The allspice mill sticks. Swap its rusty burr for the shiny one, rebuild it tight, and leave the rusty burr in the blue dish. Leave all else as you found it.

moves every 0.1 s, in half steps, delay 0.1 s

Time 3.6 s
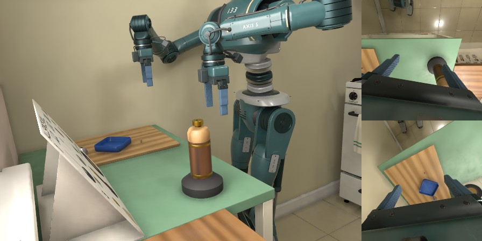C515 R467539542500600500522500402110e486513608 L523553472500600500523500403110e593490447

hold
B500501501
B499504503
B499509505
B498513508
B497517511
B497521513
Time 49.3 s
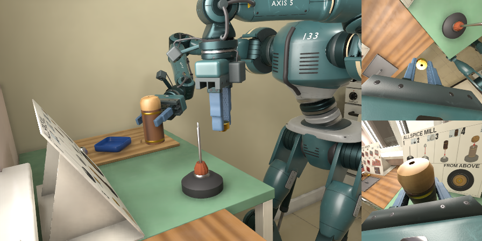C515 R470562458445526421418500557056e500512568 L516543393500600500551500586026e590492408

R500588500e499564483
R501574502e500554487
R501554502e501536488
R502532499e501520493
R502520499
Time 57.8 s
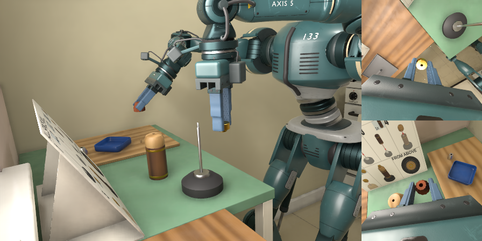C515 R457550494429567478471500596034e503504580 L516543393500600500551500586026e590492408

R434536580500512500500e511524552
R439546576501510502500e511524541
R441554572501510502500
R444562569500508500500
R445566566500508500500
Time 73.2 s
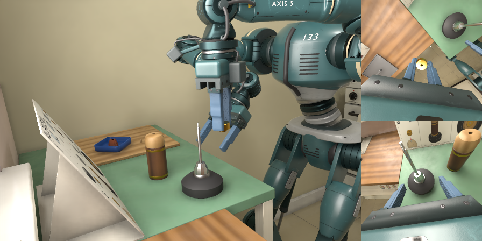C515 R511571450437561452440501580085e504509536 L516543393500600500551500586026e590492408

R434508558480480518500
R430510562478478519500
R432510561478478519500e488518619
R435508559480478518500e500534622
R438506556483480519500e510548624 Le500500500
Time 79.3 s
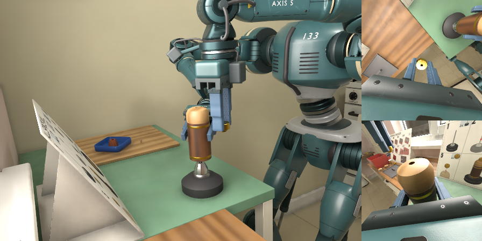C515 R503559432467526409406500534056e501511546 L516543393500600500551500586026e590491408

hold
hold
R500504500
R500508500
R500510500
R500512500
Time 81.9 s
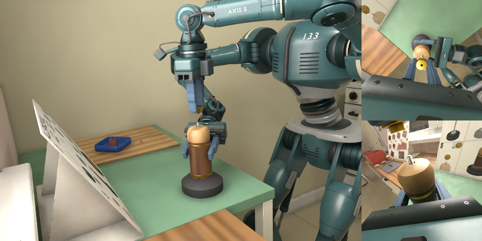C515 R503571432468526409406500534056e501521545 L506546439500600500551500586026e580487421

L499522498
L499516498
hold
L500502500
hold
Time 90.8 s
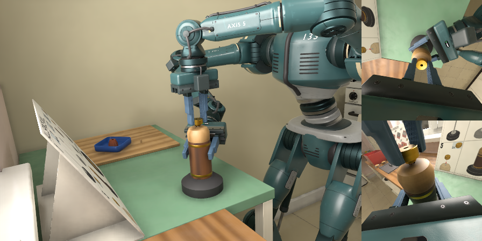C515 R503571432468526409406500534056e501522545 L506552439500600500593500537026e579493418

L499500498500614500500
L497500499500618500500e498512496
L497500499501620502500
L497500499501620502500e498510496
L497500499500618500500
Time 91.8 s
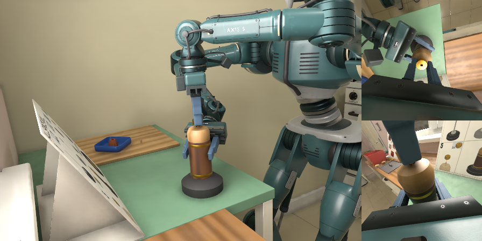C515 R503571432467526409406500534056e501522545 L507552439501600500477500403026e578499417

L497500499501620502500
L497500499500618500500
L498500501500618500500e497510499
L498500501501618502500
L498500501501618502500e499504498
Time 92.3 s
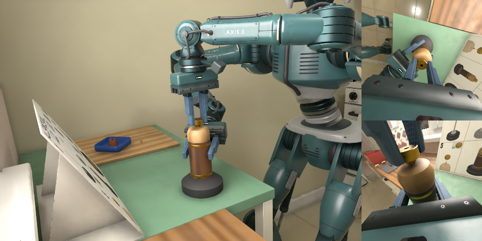C515 R503571432467526409406500534056e501522545 L506552439500600499403500477026e578502416

L498500501500618500500
L498500501500620500500
L498500501500620500500e500502500
L498500501500620500500
L498500501501618502500
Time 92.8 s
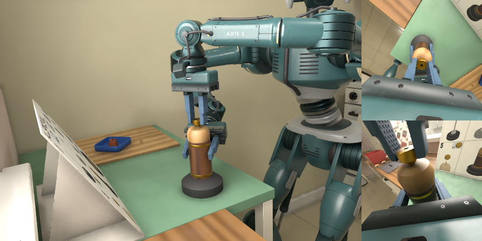C515 R503571432467526409406500534056e501522545 L506552439500600499436501577026e578503416

L500500500503618501500e500508496
L500500500500612500500
L499500498500570500500
L499500498500524500500
hold
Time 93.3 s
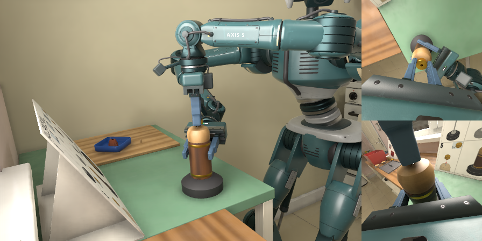C515 R503571432467526409406500534056e501522545 L506552439500600500517501599026e578505415

hold
L499500498500500500512
hold
hold
hold
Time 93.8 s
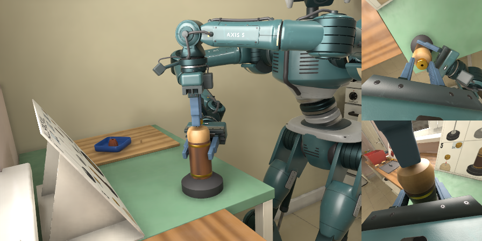C515 R503571432468526409406500534056e501521545 L506552439499600500518501598038e578505415

L500500500500492500500
L500502500500450500500e500496500
L500502500500406500500
L500500500500388500500e501490502
L500500500500382500500
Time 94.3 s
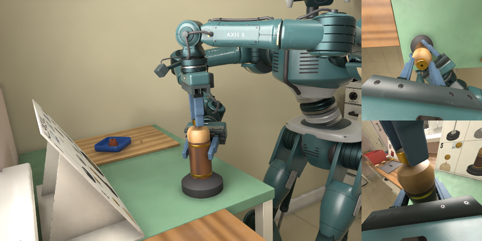C515 R503571432468526409406500534056e501521545 L506553439500600499461500592038e578504415

L498498501500382500500
L500500500500380500500e499492503
L500502500500380500500
L500500500500380500500
L500500500502380499500e499492503
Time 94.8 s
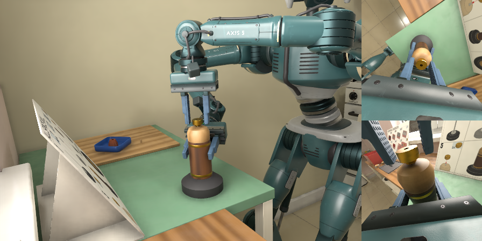C515 R503571432468526409406500534056e501522545 L506552439500600499400500506038e578502416

L500500500502382499500
L500500500500382500500e499490503
L500500500499382498500
L498500501499380498500e501486506
L500500500500382500500
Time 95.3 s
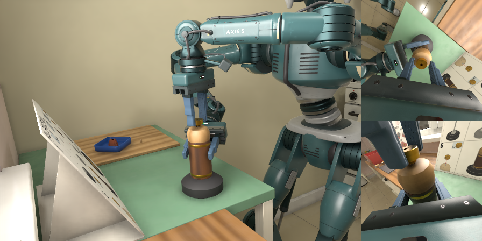C515 R503571432468526409406500534056e501522545 L506552439501600500461500408038e578499417

L500500500500382500500
L500502500500380500500
L500502500500382500500e501490502
L500500500502382499500
L500498500500382500500e502486504
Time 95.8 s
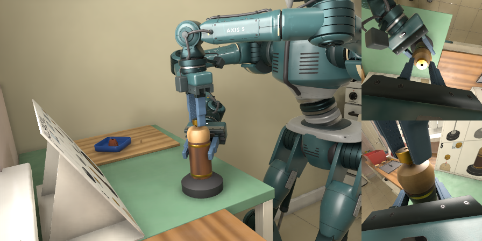C515 R503571432467526409406500534056e501522545 L506553439500600500556500417038e578497417

L498500501500380500500
L498500501500380500500e503484505
L500500500500382500500
L499500498500382500500
L499502498500390500500e502488504
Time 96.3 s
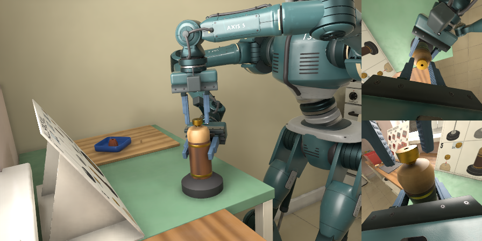C515 R503571432467526409406500534056e501522545 L506553439500600500599500514038e579494418

L500500500500432500500
L500498500500476500500
L500500500
hold
L500500500500500500474
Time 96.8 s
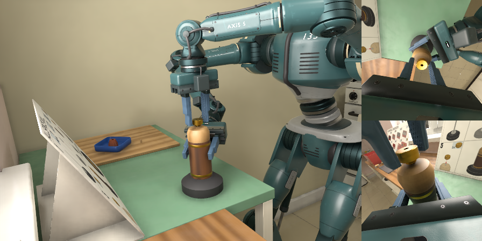C515 R503571432467526409406500534056e501522545 L506552439499600500590501543038e579492419

hold
hold
hold
L499502498500510500500
L499502498500550500500
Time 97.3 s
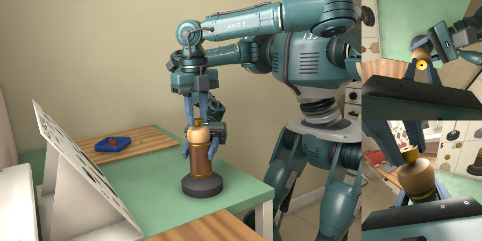C515 R503571432467526409406500534056e501522545 L506552439500600500591500541027e579493418

L499502498500594500500e498510496
L499502498500614500500
L497502499500618500500
L497502499500616500500e497512499
L497502499500618500500
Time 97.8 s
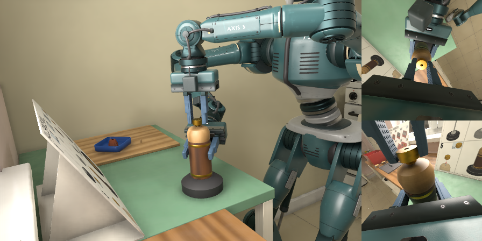C515 R503571432467526409406500534056e501522545 L506552439500600500577500437027e579496417

L497502499500618500500e499510498
L497502499500620500500
L497502499500620500500e497510499
L497502499500620500500
L497502499503618501500e497506499
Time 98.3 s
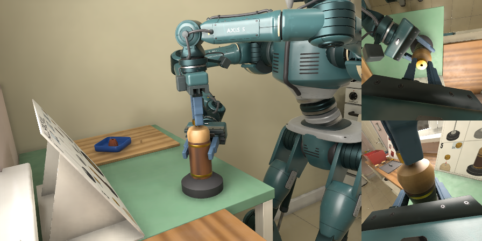C515 R503571432467526409406500534056e501522545 L507552439501600500477500403027e578499417

L496502500503618501500
L496502500501620502500
L496502500501618502500e499508498
L498502501500618500500
L498502501500620500500
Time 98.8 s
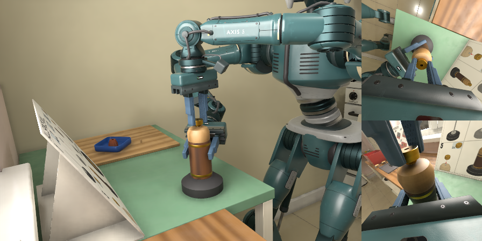C515 R503571432467526409406500534056e501522545 L506553439501600499403500477027e578501416

L498502501501618502500e498508496
L498502501501618502500
L498502501500620500500e500502500
L498502501500620500500
L498502501501620502500
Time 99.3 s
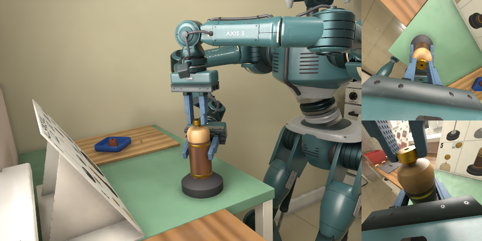C515 R503571432467526409406500534056e501522545 L506553439500600499428501569027e578503416

L498502501501620502500e501504497
L500502500502620499500
L500502500500610500500
L500502500500568500500
L499502498500526500500
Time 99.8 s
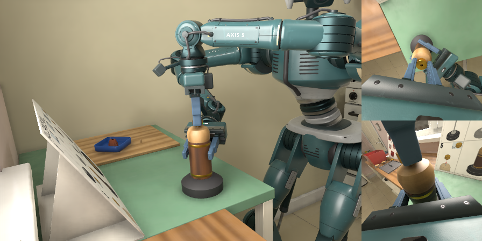C515 R503571432467526409406500534056e501522545 L506553439499600499517501599027e578505415

hold
hold
L499502498500498500511
hold
hold
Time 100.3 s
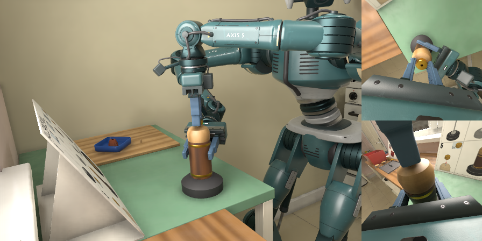C515 R503571432467526409406500534056e501522545 L506553439499600499517501598038e578505415

hold
L500498500500492500500
L500498500500452500500
L500500500500406500500e501488502
L500502500500386500500
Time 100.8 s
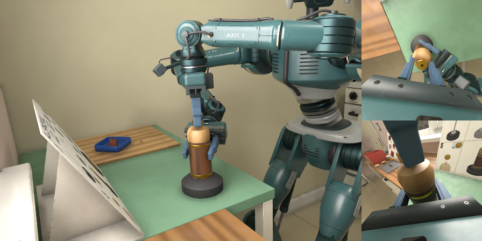C515 R503571432468526409406500534056e501522545 L506553439500600499471501596038e578504415

L500500500500384500500
L500500500500382500500
L500500500500382500500e499490503
L500500500500380500500
L498500501500382500500
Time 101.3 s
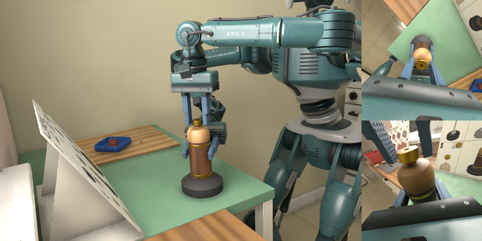C515 R503571432467526409406500534056e501522545 L506553439500600499401500517038e578502416

L498500501502382499500e499492503
L500500500502380499500
L500500500500382500500
L500502500499382498500e500490504
L500500500499382498500
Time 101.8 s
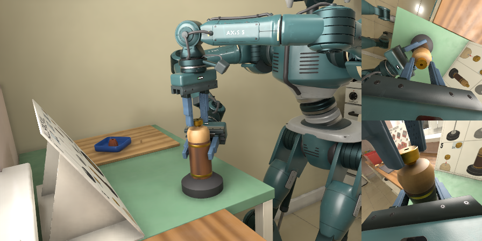C515 R503571432468526409406500534056e501521545 L506553439501600500441500419038e578500416

L500498500500382500500
L500500500500380500500e503490501
L500500500500382500500
L500500500500384500500
L500502500502382499500e502488504
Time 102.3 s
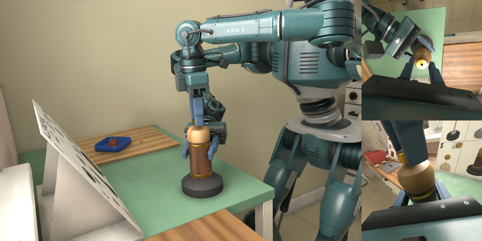C515 R503571432467526409406500534056e501522545 L506553439500600500536500407038e578498417

L498500501500380500500
L498500501499380498500
L500500500500382500500e501490502
L499500498500382500500
L499500498500382500500e503482505
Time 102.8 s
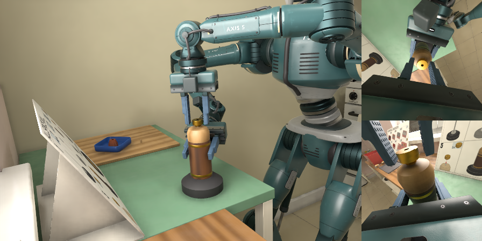C515 R503571432467526409406500534056e501522545 L506553439500600500600500492038e579495418

L500502500500390500500
L500500500500430500500
hold
hold
hold
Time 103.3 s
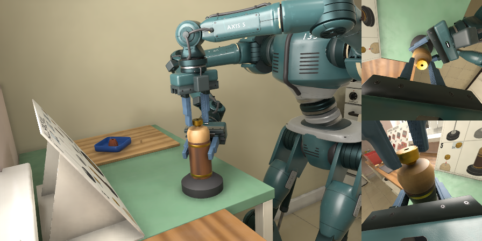C515 R503571432467526409406500534056e501522545 L506553439500600500590500543038e579493419

L500500500500500500474
hold
hold
hold
L499500498500526500500
L499500498500574500500
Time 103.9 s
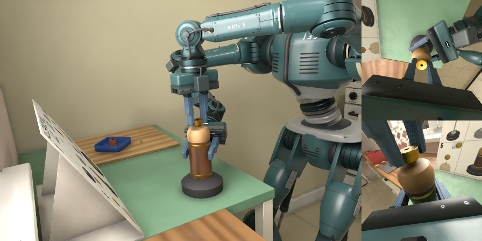C515 R503571432467526409406500534056e501522545 L506553439500600500591500541027e579493418

L499500498501606502500e499512494
L499500498501616502500
L497500499501618502500e498512496
L497500499501620502500
L497500499501618502500e499506498
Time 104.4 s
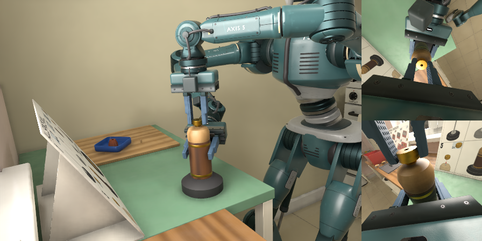C515 R503571432467526409406500534056e501522545 L507553439501600500577500436027e578497417

L497500499501618502500
L497500499501618502500
L497500499501620502500e498510496
L497500499503620501500
L496500500503620501500
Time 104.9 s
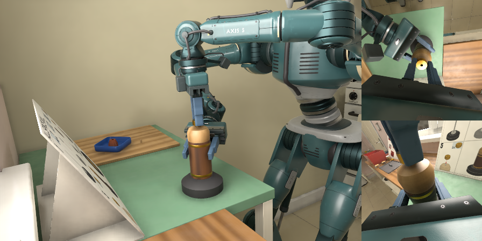C515 R503571432467526409406500534056e501522545 L507553439501600500477500403027e578499417

L496500500503618501500e500504500
L496500500503618501500
L496500502501618502500
L498500501501618502500
L498500501503620501500e499506498
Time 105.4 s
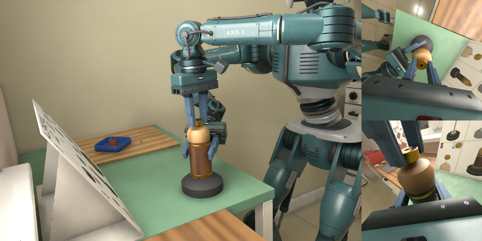C515 R503571432467526409406500534056e501521545 L506553439501600499406500467027e578502416

L498500501503618501500
L498500501500620500500
L498500501500618500500e500502500
L498500501501618502500
L498500501501620502500
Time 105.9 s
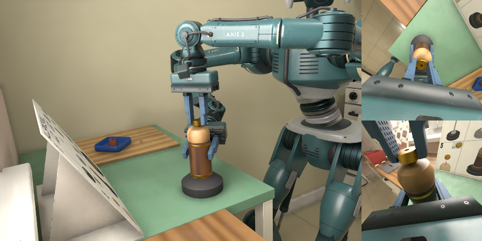C515 R503571432467526409406500534056e501522545 L506553439500600499436501577027e578503416

L500500500501618502500e500508496
L500500500501618502500
L500500500500592500500e502500499
L500500500502546499500
hold
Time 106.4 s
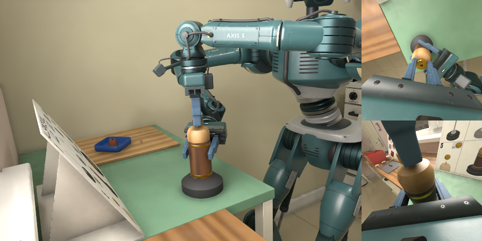C515 R503571432467526409406500534056e501522545 L506553439499600499517501598027e578504415

hold
L499500498500500500511
hold
hold
hold
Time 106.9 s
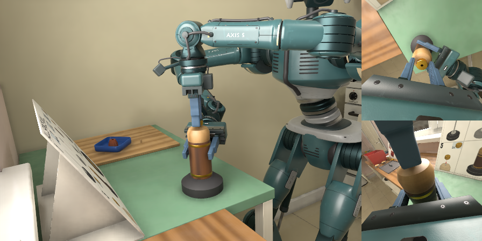C515 R503571432468526409406500534056e501522545 L506553439499600499518501598038e578504415

L500502500502492499500
L500502500502450499500
L500500500500406500500
L500500500500386500500e500494500
L500500500500380500500
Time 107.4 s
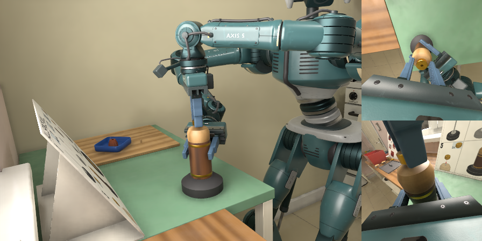C515 R503571432468526409406500534056e501522545 L506553439500600500472500596038e578504415

L500500500499380498500e500488504
L500500500499380498500
L500500500500382500500
L500500500500384500500e501490502
L500502500500382500500
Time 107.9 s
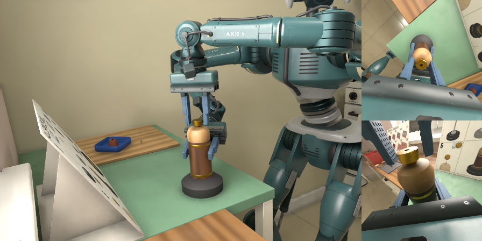C515 R503571432467526409406500534056e501522545 L506553439500600500400500505038e578502416

L498500501500382500500
L500500500499382498500
L500500500499382498500e500490504
L500500500500380500500
L500500500500382500500e503490501
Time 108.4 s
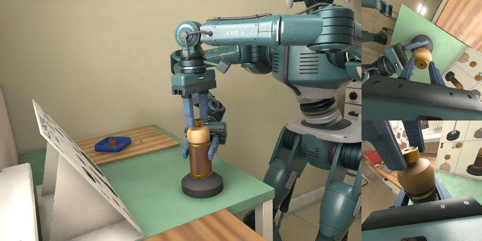C515 R503571432467526409406500534056e501522545 L506553439500600499450500413038e578500416

L500500500500380500500
L498500501500382500500e502488504
L500500500500380500500
L500500500502382499500
L499500498502380499500e503490501
